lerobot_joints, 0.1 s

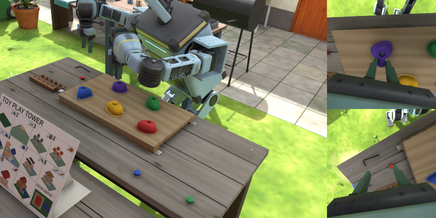R joints 128 73 -77 129 103 -103 57, 385 -325 955, 0 0 -100, -1 100 0, 62. L joints 124 8 -81 110 95 -98 103, 372 -34 922, 0 0 -100, -1 100 0, 24. Torso joints 334. Base. Camera 1158 1195 1684, -56 -62 -54, -78 62 9
{"right_j1.pos": 127.8, "right_j2.pos": 72.7, "right_j3.pos": -76.8, "right_j4.pos": 128.7, "right_j5.pos": 103.2, "right_j6.pos": -103.3, "right_j7.pos": 57.1, "right_grip.pos": 56, "left_j1.pos": 124.2, "left_j2.pos": 8.0, "left_j3.pos": -80.8, "left_j4.pos": 110.2, "left_j5.pos": 95.3, "left_j6.pos": -98.1, "left_j7.pos": 103.0, "left_grip.pos": 22, "t1.pos": 334.3, "forward.pos": 0.0, "left.pos": 0.0, "turn_left.pos": 0.0}

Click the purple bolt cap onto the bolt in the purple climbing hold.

{"right_j1.pos": 127.8, "right_j2.pos": 72.7, "right_j3.pos": -76.8, "right_j4.pos": 128.7, "right_j5.pos": 103.2, "right_j6.pos": -103.3, "right_j7.pos": 57.1, "right_grip.pos": 56, "left_j1.pos": 121.9, "left_j2.pos": 8.0, "left_j3.pos": -82.9, "left_j4.pos": 112.4, "left_j5.pos": 92.6, "left_j6.pos": -96.6, "left_j7.pos": 104.8, "left_grip.pos": 13, "t1.pos": 334.2, "forward.pos": 0.0, "left.pos": 0.1, "turn_left.pos": 0.0}
